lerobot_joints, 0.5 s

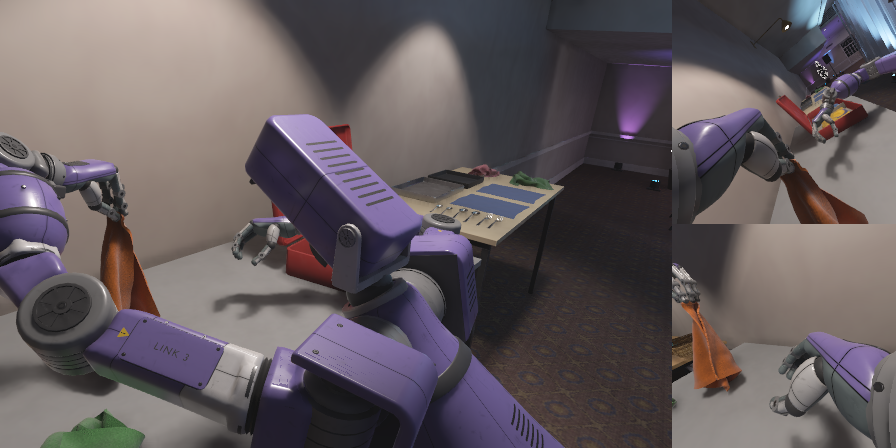R joints 112 89 -71 107 128 -36 11, 536 -283 162, 11 74 -67, 98 3 19, 37, tips 15 21 124, 21 72 125, 4 73 126, -12 72 122. L joints 135 20 -59 48 129 -80 -51, 625 3 323, 2 -52 -86, -3 86 -52, 0, tips 15 -38 124, 22 -51 126, 5 -49 125, -13 -47 122. Torso joints 252. Base. Camera -57 602 604, 37 -88 -31, -91 -41 9
{"right_j1.pos": 111.9, "right_j2.pos": 88.7, "right_j3.pos": -70.8, "right_j4.pos": 107.3, "right_j5.pos": 128.1, "right_j6.pos": -36.4, "right_j7.pos": 10.9, "right_grip.pos": 38, "right_thumb_x.pos": 14.9, "right_thumb_y.pos": 21.0, "right_thumb_z.pos": 124.5, "right_index_x.pos": 21.3, "right_index_y.pos": 72.5, "right_index_z.pos": 125.3, "right_middle_x.pos": 4.3, "right_middle_y.pos": 72.7, "right_middle_z.pos": 125.7, "right_ring_x.pos": -12.0, "right_ring_y.pos": 72.5, "right_ring_z.pos": 121.8, "left_j1.pos": 135.3, "left_j2.pos": 20.0, "left_j3.pos": -58.8, "left_j4.pos": 48.0, "left_j5.pos": 129.0, "left_j6.pos": -79.9, "left_j7.pos": -51.5, "left_grip.pos": 0, "left_thumb_x.pos": 15.5, "left_thumb_y.pos": -37.5, "left_thumb_z.pos": 124.4, "left_index_x.pos": 21.8, "left_index_y.pos": -50.6, "left_index_z.pos": 125.7, "left_middle_x.pos": 4.9, "left_middle_y.pos": -49.3, "left_middle_z.pos": 125.2, "left_ring_x.pos": -12.5, "left_ring_y.pos": -46.7, "left_ring_z.pos": 121.6, "t1.pos": 251.6, "forward.pos": 0.0, "left.pos": 0.0, "turn_left.pos": 0.0}

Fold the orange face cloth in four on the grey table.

{"right_j1.pos": 107.9, "right_j2.pos": 94.1, "right_j3.pos": -73.0, "right_j4.pos": 115.0, "right_j5.pos": 125.3, "right_j6.pos": -23.1, "right_j7.pos": 27.7, "right_grip.pos": 38, "right_thumb_x.pos": 14.7, "right_thumb_y.pos": 20.9, "right_thumb_z.pos": 124.4, "right_index_x.pos": 21.4, "right_index_y.pos": 72.5, "right_index_z.pos": 125.3, "right_middle_x.pos": 4.3, "right_middle_y.pos": 72.6, "right_middle_z.pos": 125.7, "right_ring_x.pos": -11.9, "right_ring_y.pos": 71.8, "right_ring_z.pos": 121.8, "left_j1.pos": 136.9, "left_j2.pos": 18.1, "left_j3.pos": -56.8, "left_j4.pos": 50.2, "left_j5.pos": 129.4, "left_j6.pos": -77.7, "left_j7.pos": -47.4, "left_grip.pos": 0, "left_thumb_x.pos": 22.4, "left_thumb_y.pos": -82.6, "left_thumb_z.pos": 96.1, "left_index_x.pos": 18.1, "left_index_y.pos": -22.6, "left_index_z.pos": 109.4, "left_middle_x.pos": 5.0, "left_middle_y.pos": -35.3, "left_middle_z.pos": 116.8, "left_ring_x.pos": -12.5, "left_ring_y.pos": -47.4, "left_ring_z.pos": 121.6, "t1.pos": 251.6, "forward.pos": 0.1, "left.pos": -0.1, "turn_left.pos": 0.0}
